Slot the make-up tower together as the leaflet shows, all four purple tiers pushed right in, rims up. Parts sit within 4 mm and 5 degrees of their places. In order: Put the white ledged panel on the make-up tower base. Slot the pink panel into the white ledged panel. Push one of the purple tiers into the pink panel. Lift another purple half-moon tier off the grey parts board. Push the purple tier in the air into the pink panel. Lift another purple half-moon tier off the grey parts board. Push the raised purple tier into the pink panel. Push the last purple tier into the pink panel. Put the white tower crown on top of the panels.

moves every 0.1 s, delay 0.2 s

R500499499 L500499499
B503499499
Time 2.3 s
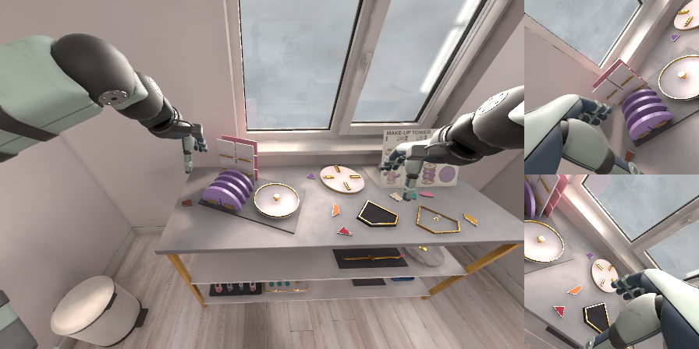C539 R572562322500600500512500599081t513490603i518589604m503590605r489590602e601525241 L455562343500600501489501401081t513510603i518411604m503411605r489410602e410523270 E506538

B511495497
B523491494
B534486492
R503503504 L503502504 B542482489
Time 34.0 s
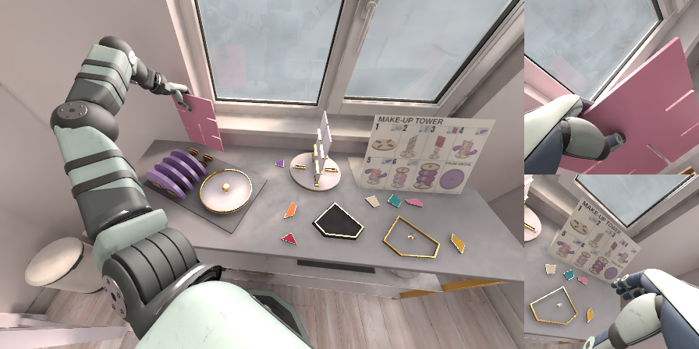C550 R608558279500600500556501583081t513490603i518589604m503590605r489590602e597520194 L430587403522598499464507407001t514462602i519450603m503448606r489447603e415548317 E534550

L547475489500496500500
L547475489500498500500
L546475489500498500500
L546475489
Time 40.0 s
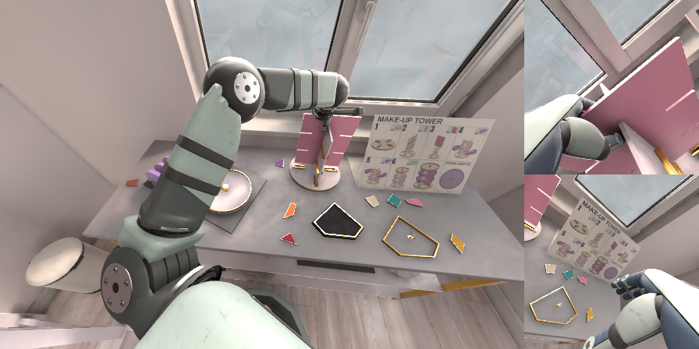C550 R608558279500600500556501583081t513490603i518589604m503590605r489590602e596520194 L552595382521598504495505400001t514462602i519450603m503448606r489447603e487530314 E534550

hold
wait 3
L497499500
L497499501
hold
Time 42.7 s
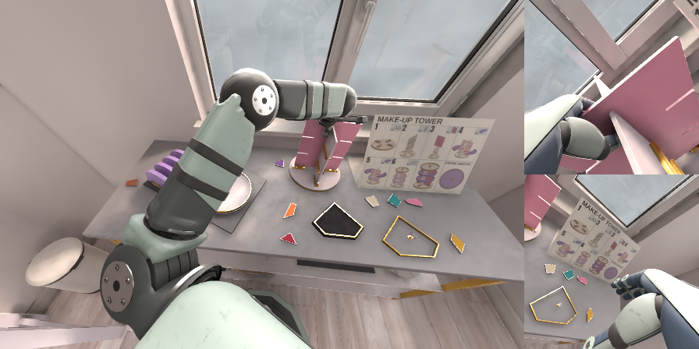C550 R608558279500600500556501583081t513490603i518589604m503590605r489590602e596520194 L554599381516599505494506400001t514462602i519449603m503447606r489446603e492533313 E534550

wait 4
L499499499
L500500499
L500502499
L499502499
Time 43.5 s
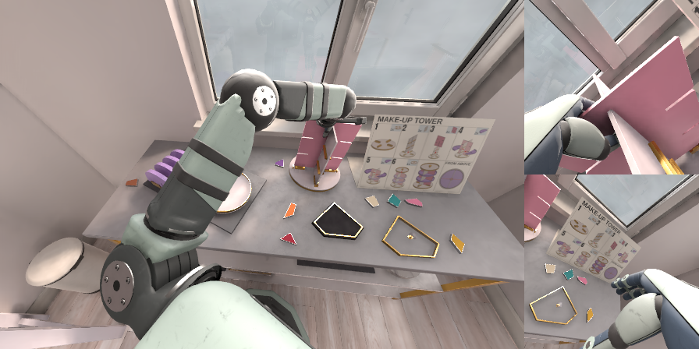C550 R608558279500600500556501583081t513490603i518589604m503590605r489590602e596520194 L555600381516599505494506400001t514462602i519449603m503447606r489446603e493534313 E534550

L497503499
L495502499500500499500
L494502500500500498500
L494501500500500497500
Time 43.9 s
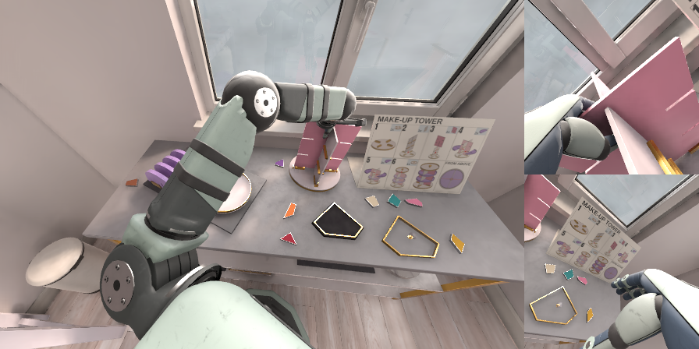C550 R608558279500600500556501583081t513490603i518589604m503590605r489590602e596520194 L555601381516599506494507400001t514462602i519449603m503447606r489446603e493534313 E534550

L494501500500500497500
L494501499
L495501500500500499500
hold
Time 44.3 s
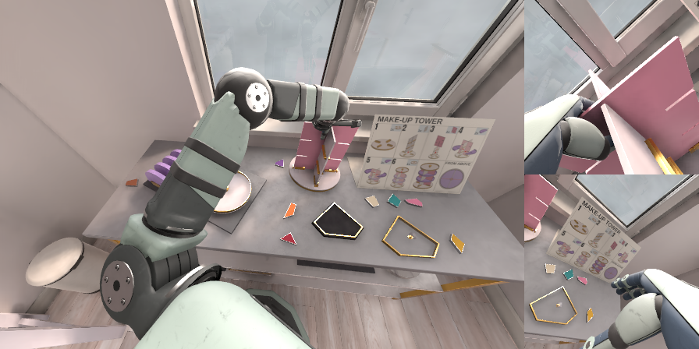C550 R608558279500600500556501583081t513490603i518589604m503590605r489590602e596520194 L553602382519598505495507400001t514462602i519449603m503447606r489446603e490534315 E534550

L498500499500500499500
hold
hold
hold
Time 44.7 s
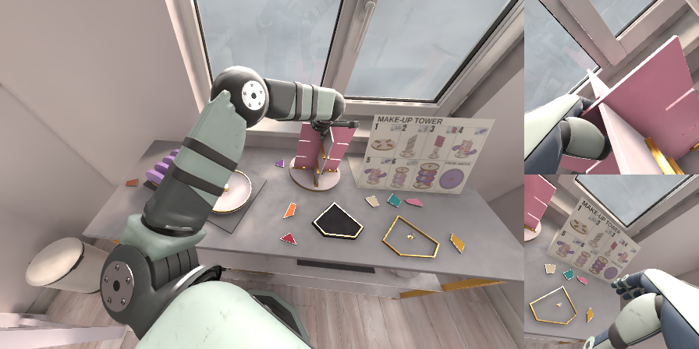C550 R608558279500600500556501583081t513490603i518589604m503590605r489590602e596520194 L552603382520598505495507400001t514462602i519449603m503447606r489446603e488534315 E534550

L499501499t500498499i499505498m500501499
Lt500499500i500500501m500501500r500500501
Lt500501500i500499500m500499500r500499500
hold
Lt500501500i500499500m500498500r500498499
Li500499500m500498500r500498500
Lt500506500i501495500m500495500r500495500
Lt500512501i500492501
Lt499513501i499492501r500498500
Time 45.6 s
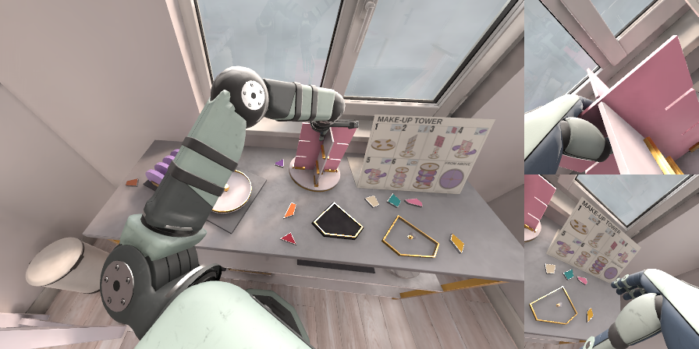C550 R608558279500600500556501583081t513490603i518589604m503590605r489590602e596520194 L552603382520598505495507400005t513464603i519447604m503445606r489444603e489534316 E534550

Lt499510501i498495501
Li498499501
Lt500503501m500501500
Li500502500
